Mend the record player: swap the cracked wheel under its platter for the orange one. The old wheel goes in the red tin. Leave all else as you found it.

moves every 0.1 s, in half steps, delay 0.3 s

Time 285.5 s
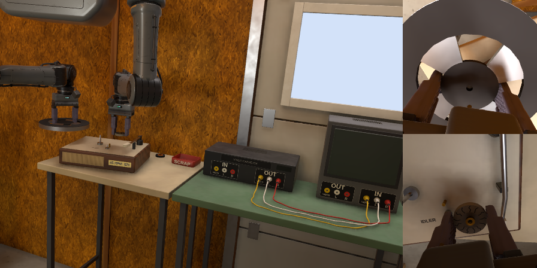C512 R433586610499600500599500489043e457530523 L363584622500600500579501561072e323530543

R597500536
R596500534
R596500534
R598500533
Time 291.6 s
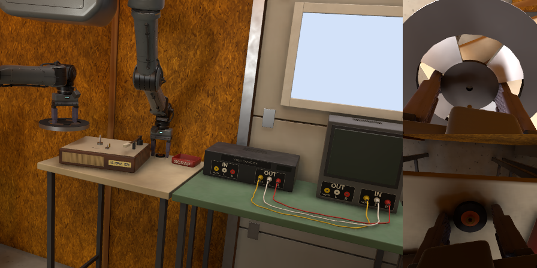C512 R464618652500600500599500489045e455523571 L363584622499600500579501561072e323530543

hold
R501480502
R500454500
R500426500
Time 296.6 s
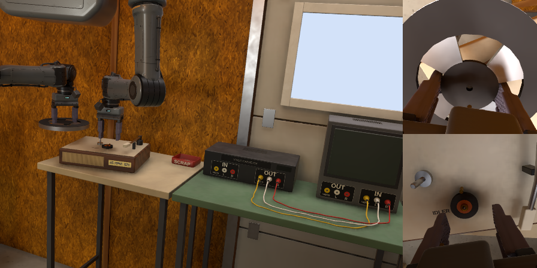C512 R419586601500600500599500489075e463529523 L364584622500600500579501561072e323530544

R598494465 L584500492
R597494468 L594498489
R594494470 L595498489501500497500
R574496474 L594500489
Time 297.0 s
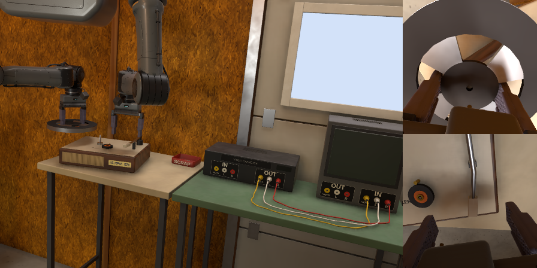C512 R439583594500600500599500489094e464525507 L377585621499600500579501561072e326531549

R549496483 L587502490
R525498493 L563508494500500500500
L538512496
L514510496
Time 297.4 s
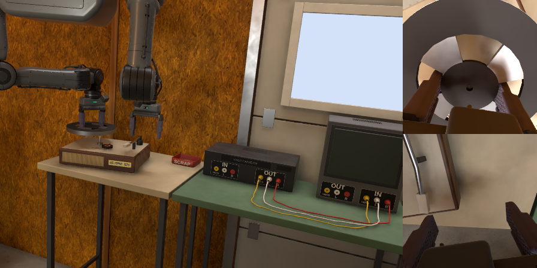C512 R456581588500600500599500489094e456522498 L397586618500600500579500561072e335530556

L504502498
hold
hold
hold
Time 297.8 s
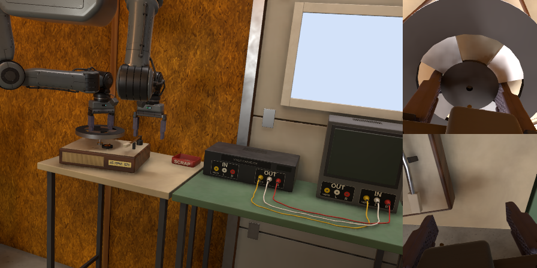C512 R457581587500600500599500489094e456522498 L402588617500600500579500561072e338530556

L500502500
L500506500
L500508500
L500510500
L500510500
L501508502
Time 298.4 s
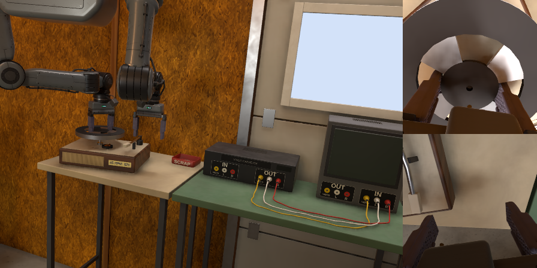C512 R457581588500600500599500489094e456522498 L402589617500600500579500561072e339530556

L501508502
L500508500
L500508500
L500510500
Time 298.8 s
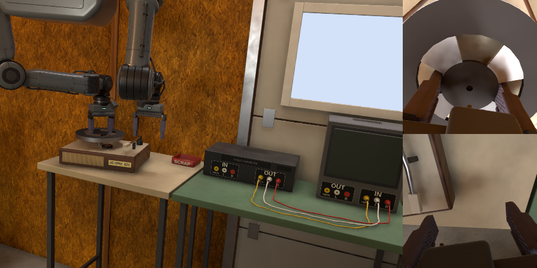C512 R457581588500600500599500489094e456522498 L402592617500600500579500561072e340530555

L500510500
L500508500
L501508502
L501508502
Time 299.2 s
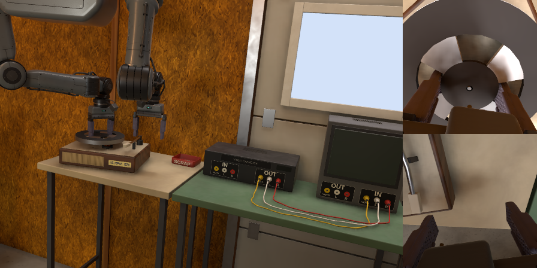C512 R457581588500600500599500489094e456522498 L402594617500600500579500561072e341530555

L500508500
L500508500
hold
hold
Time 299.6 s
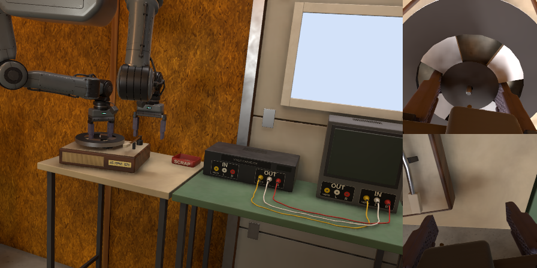C512 R457581588500600500599500489094e456522498 L403597617500600500579500561072e341530554

L500500500500500500522
hold
hold
hold
hold
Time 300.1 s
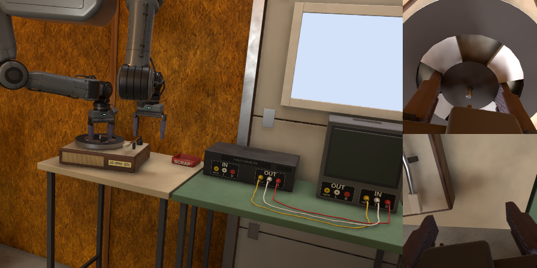C512 R457581588500600500599500489094e456522498 L403597617500600500579500561072e342530554

hold
L500498500
L500482500
L498462501
L494442496
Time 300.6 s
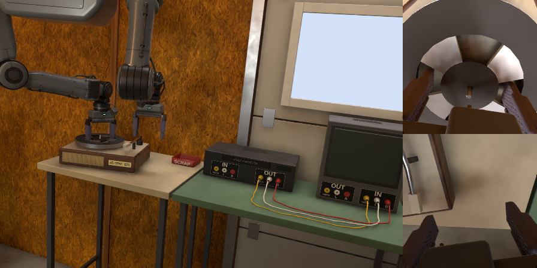C512 R457581588500600500599500489094e456522498 L403597617500600500579500561094e342530554

L490428487
L478428466
L466434447
L457444436
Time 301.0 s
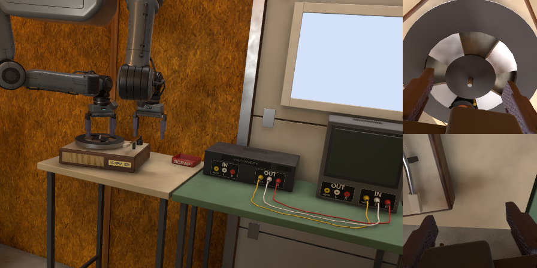C512 R457581588500600500599500489094e456522498 L401585616500600500579500561094e336530557

L457452436
L467464449
L478476466
L490490483
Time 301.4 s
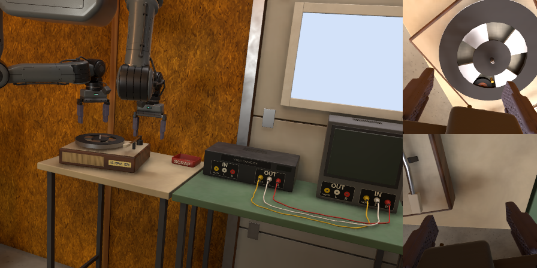C512 R457581588500600500599500489094e456522498 L393572603500600500579500561094e320530556

L498498495
hold
hold
hold
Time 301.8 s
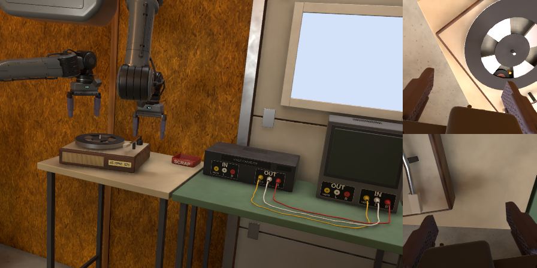C512 R457581588500600500599500489094e456522498 L390569599500600500579500561094e315529555

hold
hold
hold
hold
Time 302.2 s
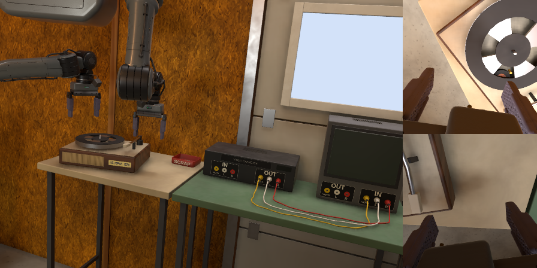C512 R457581588500600500599500489094e456522498 L390569599500600500579500561094e315529555

hold
hold
hold
hold
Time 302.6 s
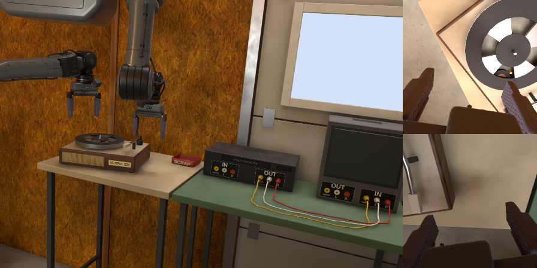C512 R457581588500600500599500489094e456522498 L390569599500600500579500561094e315529555

done
